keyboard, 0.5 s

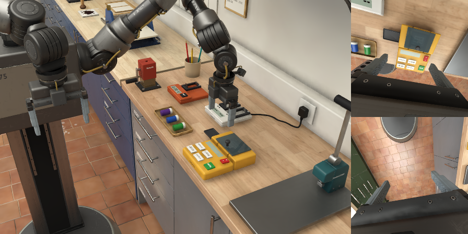R -284 529 777, 0 100 0, 90 0 44, 110. L 155 691 1073, 0 100 0, 44 0 -90, 110. Camera 868, 0 55 84, 100 0 0

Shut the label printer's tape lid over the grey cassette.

esc
